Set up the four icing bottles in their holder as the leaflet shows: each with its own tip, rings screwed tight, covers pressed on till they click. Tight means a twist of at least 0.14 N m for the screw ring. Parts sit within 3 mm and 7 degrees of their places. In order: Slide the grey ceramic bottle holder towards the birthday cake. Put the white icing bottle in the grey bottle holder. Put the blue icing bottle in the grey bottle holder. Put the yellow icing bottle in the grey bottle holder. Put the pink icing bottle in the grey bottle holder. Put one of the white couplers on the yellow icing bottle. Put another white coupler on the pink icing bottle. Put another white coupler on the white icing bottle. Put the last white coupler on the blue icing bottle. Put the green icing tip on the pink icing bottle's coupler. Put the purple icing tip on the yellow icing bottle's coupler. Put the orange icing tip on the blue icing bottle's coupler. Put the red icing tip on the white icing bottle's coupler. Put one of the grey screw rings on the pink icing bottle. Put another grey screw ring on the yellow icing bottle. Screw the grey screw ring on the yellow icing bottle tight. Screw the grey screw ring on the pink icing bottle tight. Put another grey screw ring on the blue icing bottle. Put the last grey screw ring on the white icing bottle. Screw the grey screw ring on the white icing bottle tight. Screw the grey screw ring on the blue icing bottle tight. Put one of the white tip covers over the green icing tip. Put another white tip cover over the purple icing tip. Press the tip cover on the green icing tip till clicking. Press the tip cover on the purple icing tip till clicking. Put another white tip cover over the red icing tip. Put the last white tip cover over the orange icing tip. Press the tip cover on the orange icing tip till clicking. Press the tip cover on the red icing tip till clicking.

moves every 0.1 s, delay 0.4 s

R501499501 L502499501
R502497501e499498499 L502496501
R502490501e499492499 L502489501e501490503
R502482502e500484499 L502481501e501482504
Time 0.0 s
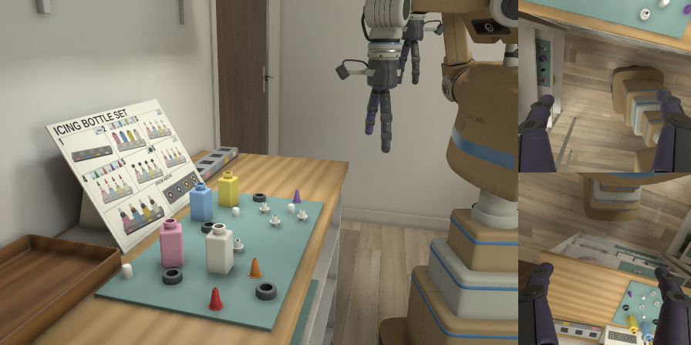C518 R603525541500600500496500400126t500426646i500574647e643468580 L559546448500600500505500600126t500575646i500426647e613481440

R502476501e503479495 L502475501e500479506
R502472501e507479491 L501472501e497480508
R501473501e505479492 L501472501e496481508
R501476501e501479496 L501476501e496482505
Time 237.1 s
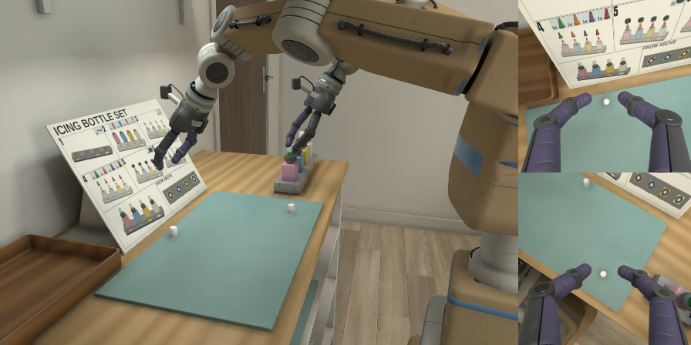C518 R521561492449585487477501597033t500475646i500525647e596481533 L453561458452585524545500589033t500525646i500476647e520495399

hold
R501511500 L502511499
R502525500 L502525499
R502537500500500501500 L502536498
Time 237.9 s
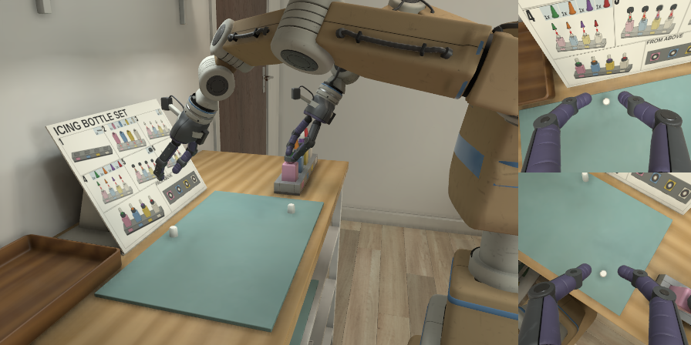C518 R521574492448585487477500597033t500475646i500525647e594487534 L453574458452585524545500589033t500525646i500476647e519500399

R502529500 L502528499
R502516500 L502515498
hold
hold
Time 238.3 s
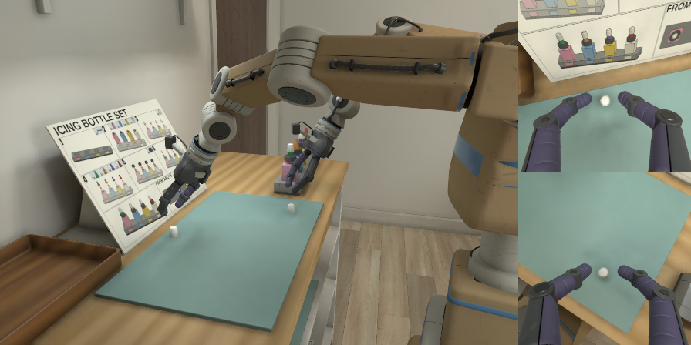C518 R521591492447584488478500597033t500475646i500525647e590501535 L453591458452584525546500589033t500525646i500476647e518512399

L502498499
hold
R501499500
hold
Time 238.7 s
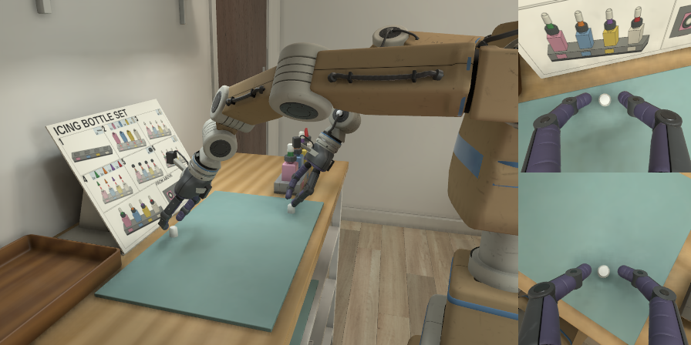C518 R521595492447584488478500597033t500475646i500525647e589505535 L453595458452584525546500589033t500525646i500476647e518515399

R501499499 L502498498
L501498497
R500498499
hold
hold
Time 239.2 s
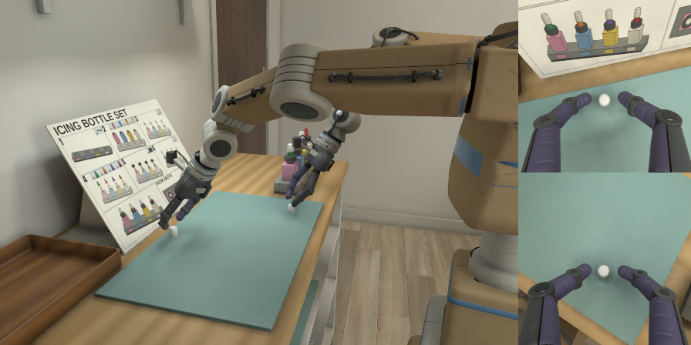C518 R521596492447584488478500597033t500475646i500525647e589505535 L453595458452584525546500589033t500525646i500476647e518515399

hold
R502507499t500505500i500495500 L503506499t500496500i500505500
R502514499 L504513499
R502513499t500505500i500495500 L504513499t500496500i500505500
R501508500t500505500i500495500 L502507499t500496500i500505500
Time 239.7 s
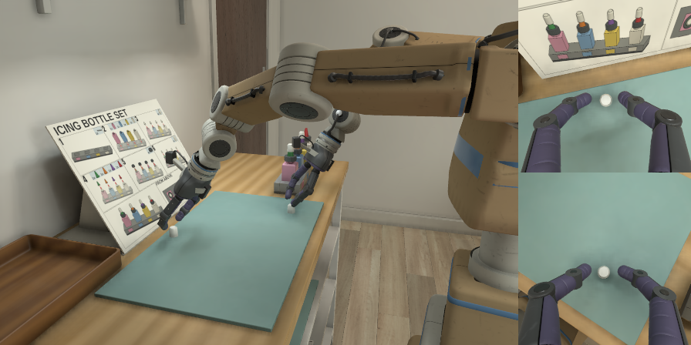C518 R521595492447584488478500597033t500475646i500525647e589505535 L453595458452584525546500589033t500525646i500476647e518515399

Rt500505500i500495500 Lt500496500i500505500
Rt500505500i500495500 Lt500496500i500505500
Rt500501500i500499500 Lt500496500i500505500
Rt500504498i500494498 Lt500501500i500501499
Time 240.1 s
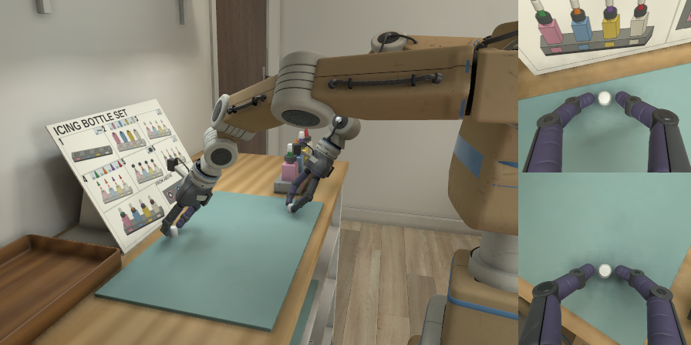C518 R521601491447584488478500597022t500481646i500520647e588509534 L453600458452584525546500589024t500521646i500481647e519519400

Ri500493497 Lt500497499i500506498
Rt500505498i500492497 Lt500496498i500507497
Lt500495498
hold
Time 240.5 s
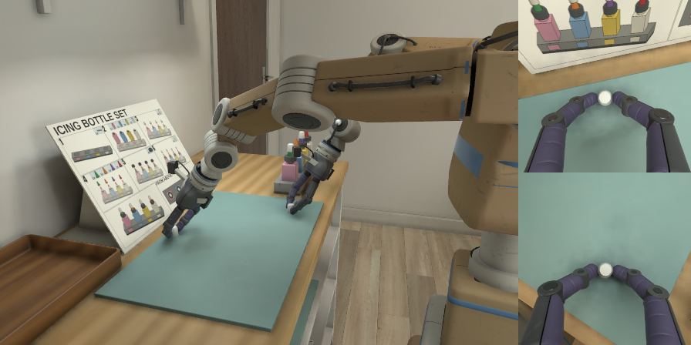C518 R521601491447584488478500597017t500484647i500517647e588509534 L453601458452584525546500589016t500517646i500485647e519519400

R501497500 L502497498
R501486500 L502487498t500496499
R498473501500501499500e501480498 L504475499
R488466506501504499500e498477493 L513467502500501500500
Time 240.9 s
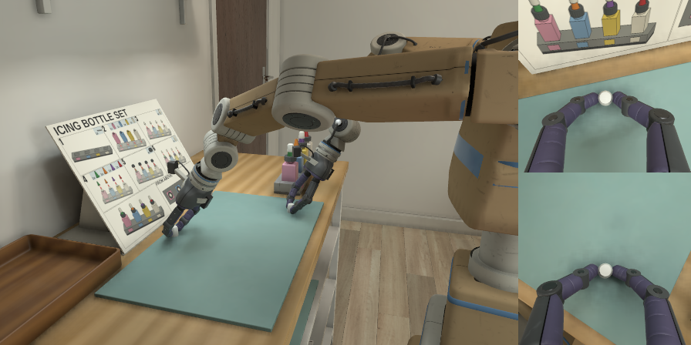C518 R521601491447584488478500597016t500484646i500516646e588509534 L453601458452584525546500589015t500517646i500486646e519519400

R477463512501507500500e497478490 L522463505500503500500
R470463516500510500500 L528464506500504500500
R467466518500510500500 L531466507500505500500
R466467518500510500500 L532467508499505499500
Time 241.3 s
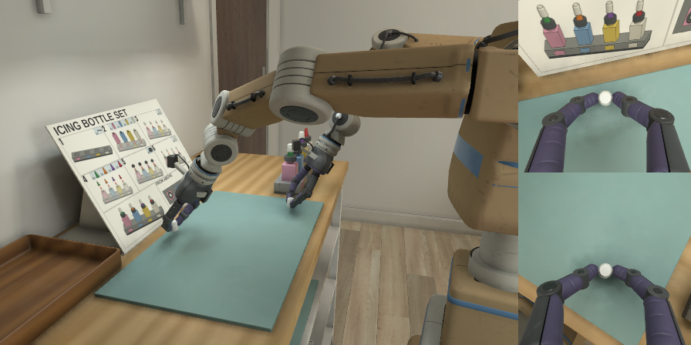C518 R520594492447584488479500598016t500484646i500516646e589502534 L454594458451584525546500589015t500517646i500486646e517512397

R466467518500510500500 L533466509499505499500
R467467518501511500500 L533466509500505500500
R468467517501510501500 L532467509500505500500
R473472514501509501500 L528473507499504499500
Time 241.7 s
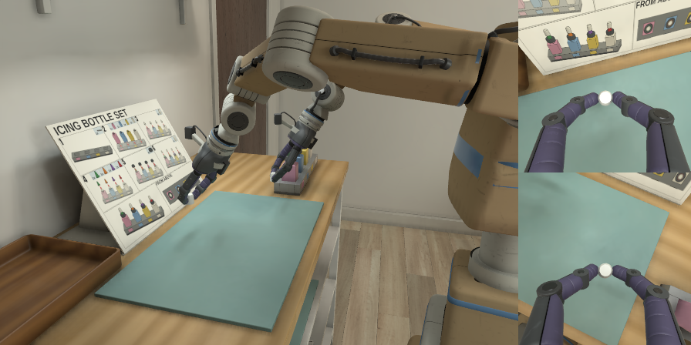C518 R506579500446584496492500600015t500484646i500516646e586495528 L466579461452583529552500586015t500517646i500486646e516500393

R480479512501507500500 L522479505499503499500
R489487507 L513487503
R497495502500501501500
hold
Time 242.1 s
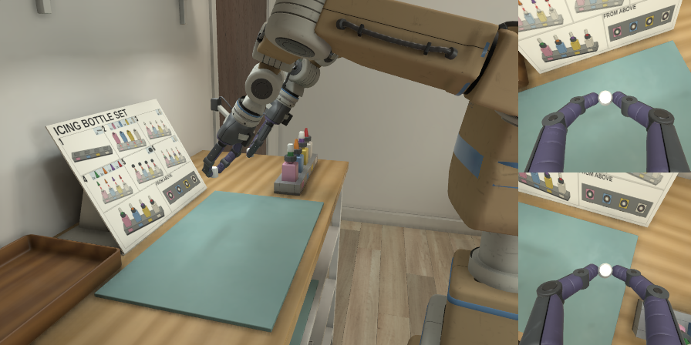C518 R492565508446584504507500600015t500484646i500516646e581492517 L479565465454583532558500582015t500517646i500486646e519490392

hold
hold
hold
R503498499 L501499500
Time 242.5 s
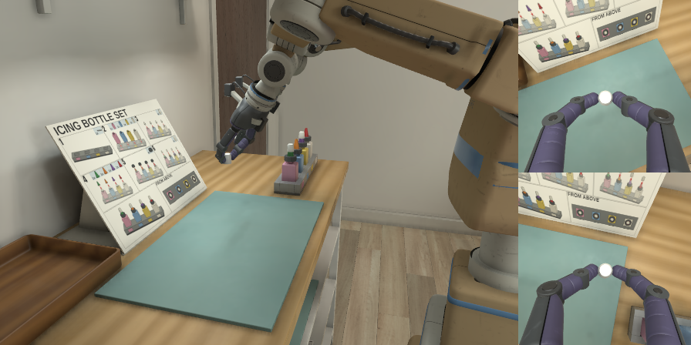C518 R487561511447584506512500599015t500484646i500516646e580493513 L483561466456584532559500580015t500517646i500486646e520488392

hold
R503498500 L501499500
hold
hold
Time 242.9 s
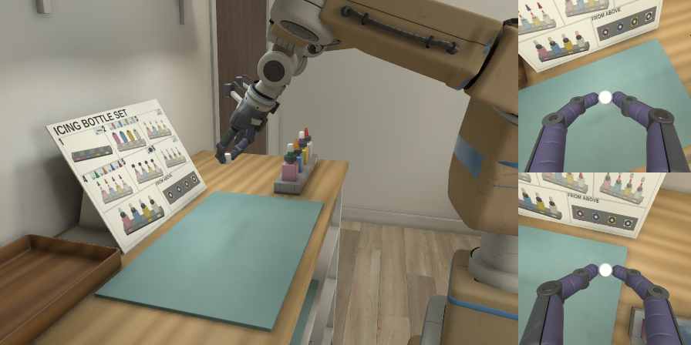C518 R487561511447584507512500599015t500484646i500516646e580493513 L483561466456584532559500580015t500517646i500486646e520488392

hold
B500498499
B501490497
B501478494
B501467490
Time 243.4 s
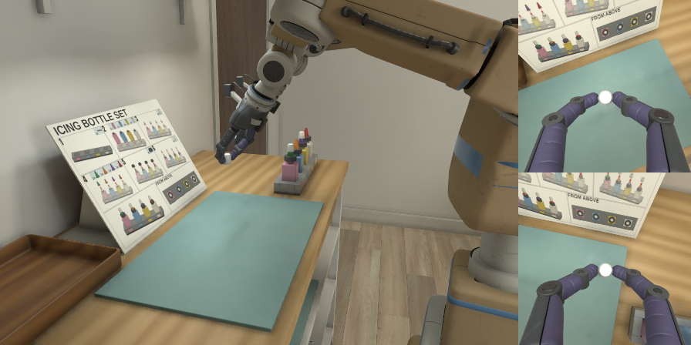C518 R487561511447584507512500599015t500484646i500516646e580493513 L483562467456584532559500580015t500517646i500486646e520488392

B502458487
B502449485
B502442483
B503437481
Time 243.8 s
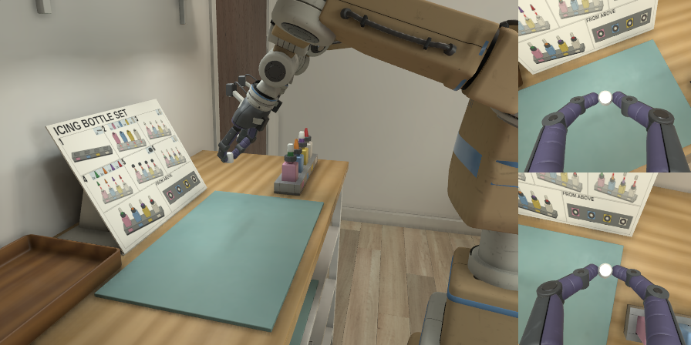C518 R491561518447584508513500599015t500484646i500516646e585493522 L486562474456584533560500580015t500517646i500486646e523488403

B503435480
B502436480
B502436480
B502441482
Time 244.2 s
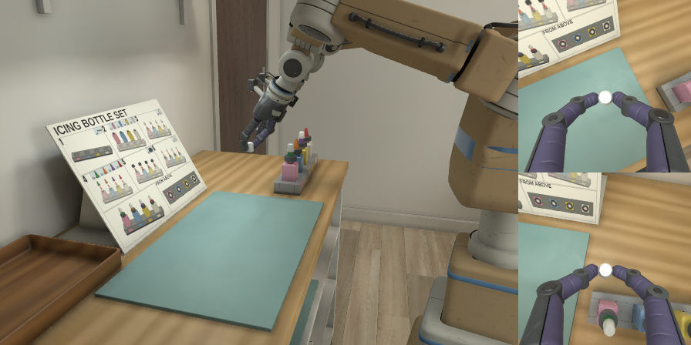C518 R506561546447584510518500598015t500484646i500516646e601493546 L499562502458584535564500577015t500517646i500486646e532488430

B502446484
B502455486
B502463489
B501475493
